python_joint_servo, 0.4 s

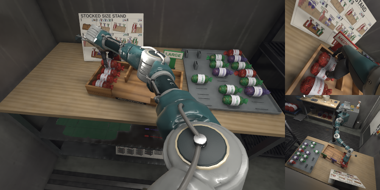R joints 70 48 -60 49 37 -80 68, 656 -528 926, -4 3 -100, 36 -93 -4, 39, tips 15 10 124, 15 83 125, 6 43 67, -10 42 59, -22 41 53. Torso joints 693. Base. Head -55 48. Camera 99 -70 1412, 38 -55 -75, -82 -57 0
arm.servo_j([1.225, 0.833, -1.040, 0.861, 0.652, -1.402, 1.182])
arm.gripper.move(0.039)
arm.move_thumb(0.015, 0.010, 0.124)
arm.move_index(0.015, 0.083, 0.125)
arm.move_middle(0.006, 0.043, 0.067)
arm.move_ring(-0.010, 0.042, 0.059)
arm.move_little(-0.022, 0.041, 0.053)
torso.move(0.693)
base.move(0.000, 0.000, 0.000)
head.move(-0.960, 0.838)

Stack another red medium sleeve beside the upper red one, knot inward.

arm.servo_j([1.258, 0.849, -1.029, 0.883, 0.653, -1.446, 1.159])
arm.gripper.move(0.037)
arm.move_thumb(0.015, 0.011, 0.124)
arm.move_middle(0.006, 0.044, 0.074)
arm.move_ring(-0.010, 0.041, 0.065)
arm.move_little(-0.021, 0.040, 0.059)
head.move(-0.958, 0.837)
